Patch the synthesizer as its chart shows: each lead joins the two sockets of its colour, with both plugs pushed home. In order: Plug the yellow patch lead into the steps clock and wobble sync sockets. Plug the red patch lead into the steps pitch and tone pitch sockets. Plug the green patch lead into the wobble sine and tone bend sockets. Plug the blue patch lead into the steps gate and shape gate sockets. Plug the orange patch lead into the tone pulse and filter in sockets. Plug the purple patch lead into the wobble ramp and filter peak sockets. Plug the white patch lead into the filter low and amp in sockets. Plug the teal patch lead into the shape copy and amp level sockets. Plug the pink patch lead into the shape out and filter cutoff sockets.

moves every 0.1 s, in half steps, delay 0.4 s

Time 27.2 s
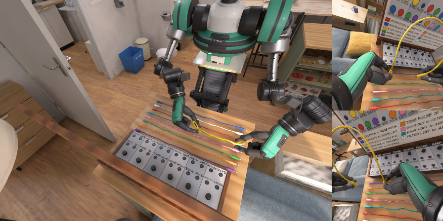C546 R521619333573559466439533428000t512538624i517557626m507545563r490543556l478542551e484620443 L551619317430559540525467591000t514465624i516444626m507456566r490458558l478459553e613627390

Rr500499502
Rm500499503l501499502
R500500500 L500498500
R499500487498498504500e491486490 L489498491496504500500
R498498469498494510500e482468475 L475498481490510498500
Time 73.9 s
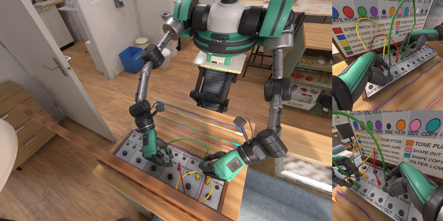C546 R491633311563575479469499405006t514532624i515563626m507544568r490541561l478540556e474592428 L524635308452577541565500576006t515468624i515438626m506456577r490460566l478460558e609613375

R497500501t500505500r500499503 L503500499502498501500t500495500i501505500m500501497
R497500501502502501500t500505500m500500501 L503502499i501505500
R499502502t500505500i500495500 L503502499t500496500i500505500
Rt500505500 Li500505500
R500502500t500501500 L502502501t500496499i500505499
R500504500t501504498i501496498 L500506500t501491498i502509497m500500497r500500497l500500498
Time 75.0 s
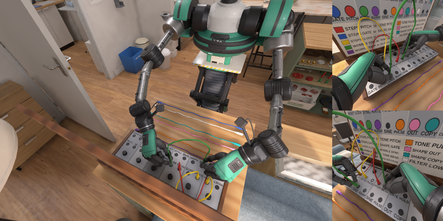C546 R491634311562575479469500405000t515538625i516556626m506544574r490540566l478539559e474592428 L525635307451577541565500576000t515464625i516445626m506457574r490460566l479461559e609613375

R500528496m500500497l500500498 L497530501m500500498r500499498
R497528497m500500497r500500497l500500498 L498530499
hold
R497522501m500500497r500501497l500501498 L502522501
R499522502 L501522503
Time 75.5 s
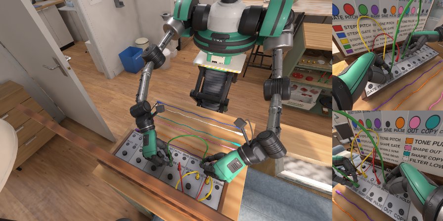C546 R491635311562575478468499405000t517539624i516556625m506544569r490540561l479540556e476593427 L524636308450577541565501576000t517463625i517445626m506456568r490460561l479460555e608613376

R502522501m500500497r500501498l500501498 L500522504
R504520502 L498520504
R502512501m500501498r499501499l500501498 L499514502
R500506500 L500508500
R500506500 L500506500
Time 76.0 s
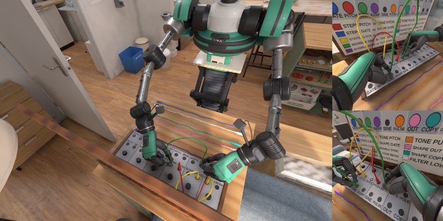C546 R491636311563575478468499405000t517538624i516555625m506544566r490541558l478541553e476594427 L524637308450577541565501576000t517463624i517444626m506456567r490459560l479460555e609613376

R500506500m500500499r500501499
hold
hold
R490500504i502490496r500501500 L510502496
R481490509t499506498i501495498m500500502r500499502l501499502 L519492491t499496498i500504498m500500502r500500501l500500501
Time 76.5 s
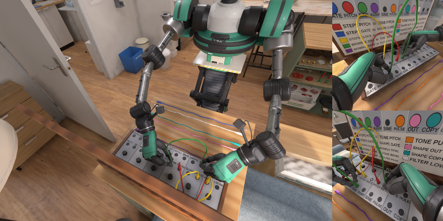C546 R491636311562575479469499405000t517538624i516555625m506545563r490542557l478542551e475593428 L524637308451577541565500576000t516463624i517445626m506456567r490459560l479460555e609613376

R481476520t499498500i500502500m500499507r500498506l501499503 L527476492t499503499i499498499m500501504r500500502l501501503
R490460535501500503500t499491501i499508501r500497507l501498508 L532458502498500499500t499510501i498490501m500501505l501502503
R512456559502500505500t499489501i498509501r500499507l500499504 L535448530496498494500m500501504r500500502l501501503
R532460580503500508500m500500502 L538448555494498489500m500500502r499500502l500500502
R540474592506500511500t500497500m500500502r500500502l500500502e437480574 L542462565488498482500i500498500m500500502
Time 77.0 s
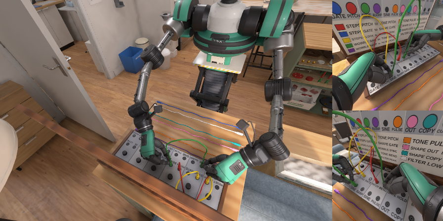C546 R488633313562576479468500405000t516541623i517554624m506545565r490541558l479541552e472593430 L527635306451577542565500576000t515460623i517447624m506456569r490459561l479460556e611613375

R538482596507500516500m500500502r500500502l500500502 L546478562484498476500r500500502l500500501
R532488595511502522500i500501500m500500502r500500501 L542490554483496473500m500500501r500500502l500500501
R523492592513502527500m500500502l500500501 L541496547484496472500
R500494584514502529500m500500502 L539498542484496472500r500501501
R476496579515502532500 L536498539484496472500r500501501
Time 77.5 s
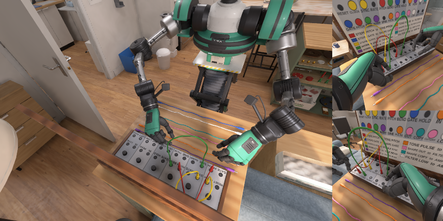C546 R494625331555581481467500405007t515531624i515562625m506544571r490540565l478540558e458590445 L537625317459585534563499578006t515469624i515438626m506457574r490459564l479461559e622616378

R464498576516502535500m500500501l501499501 L532498537482496471500
R461498573516504535500e483470532 L530500538482496471500
R467500569517504533500 L529506536484496472500
R475504565517502533500 L527512535484496472500
R479512561516502535500 L526520537482496471500
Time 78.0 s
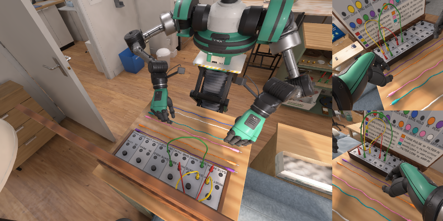C546 R492624357528596490464501407008t515531624i515563625m506544574r490540566l478540559e449583461 L550624329484598515558497581007t515469624i516438626m506457575r490460566l479461560e636615382

R480520559516504535500 L524524536482496471500
R482524560516504535500 L524526536484496472500
R483528562516504535500 L526526537483496473500
R482532564516504535500 L528530537481494473500
R480536565516502535500 L529536540482494471500
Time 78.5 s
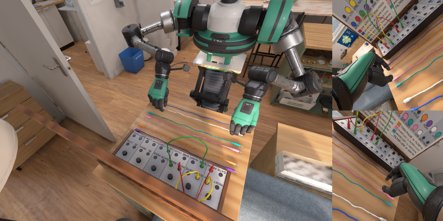C546 R484627375497600503459502409008t515531624i515563625m506544574r490540566l479539560e446579466 L559628338510599497553497585007t515469624i516438626m506457575r490460566l479461560e641614383

R478542569516502535500 L529542540482496471500
R478546569514504534500e500510504 L529544540484496472500
R483540558513504527500 L525538534486496477500
R487530542509502519500 L519528523489496485500e503502503
R493516521504500510500 L511516511495498491500
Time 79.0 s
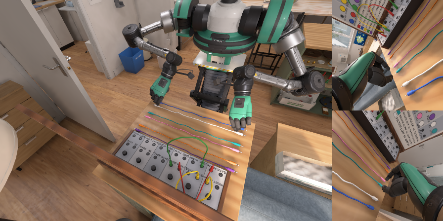C546 R478636393467593517456501410008t515531624i515563625m506544574r490540566l479539560e446581469 L567637348535592481549499587007t515469624i516438626m506457575r490460566l479461560e644615385

hold
R500500500
hold
hold
hold
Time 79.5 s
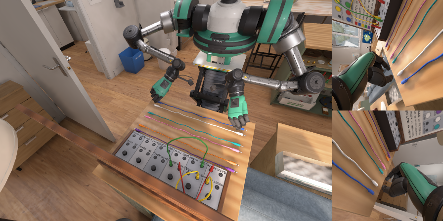C546 R474642403453585524454500411008t515531624i515563625m506544574r490540566l479539560e446583470 L572643353547585475546501589007t515469624i516438626m506457575r490460566l479461560e645615386

R504504506503502508500 L504504506496500494500
R508508512505502515500 L507508514491500490500
R511514515504502521500 L510514517485500483500
R515518521506502526500e515520459 L513518521482498480500
R517524522506500526500e520494435 L512524522482498480500e488518512
R520528519506500522500e529442393 L511526522483500482500e491532533
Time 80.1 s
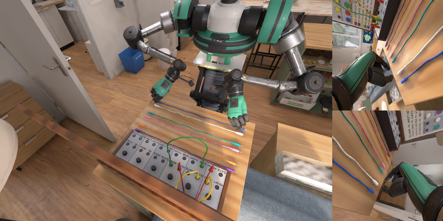C546 R475643404450583525454499411008t515531624i515563625m506544574r490540566l479539560e446583469 L573643354549583473546501589007t515469624i516438626m506457575r490460566l479461560e644616386

R508532516506502522500e537430390 L510532517487500484500e495538548
R497534512503504519500e536468424 L511540511490498487500e498532547
R499536508502502510500e525500461 L506540507494500493500e501524535
R502530505e514512482 L500530504e503516525
R501518503e507510494 L499518502498500499500e500510515
